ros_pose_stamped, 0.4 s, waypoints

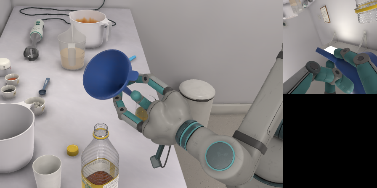R 472 23 334, 55 -84 0, 57 37 73, 29, tips 0 33 120, 17 11 182, -17 10 182. Camera 572 697 776, -16 -82 -55, -99 14 8
pose: {position: {x: 0.4724, y: 0.0230, z: 0.3338}, orientation: {x: 0.558, y: 0.437, z: -0.062, w: 0.703}}
gripper: {position: 0.0293}
thumb: {thumb_x: 0.0000, thumb_y: 0.0333, thumb_z: 0.1202}
index: {index_x: 0.0174, index_y: 0.0107, index_z: 0.1823}
middle: {middle_x: -0.0167, middle_y: 0.0104, middle_z: 0.1822}

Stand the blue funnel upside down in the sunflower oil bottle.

pose: {position: {x: 0.5037, y: 0.0585, z: 0.3454}, orientation: {x: 0.623, y: 0.341, z: 0.132, w: 0.691}}
gripper: {position: 0.0142}
thumb: {thumb_x: 0.0000, thumb_y: 0.0332, thumb_z: 0.1209}
index: {index_x: 0.0114, index_y: 0.0102, index_z: 0.1803}
middle: {middle_x: -0.0113, middle_y: 0.0092, middle_z: 0.1802}
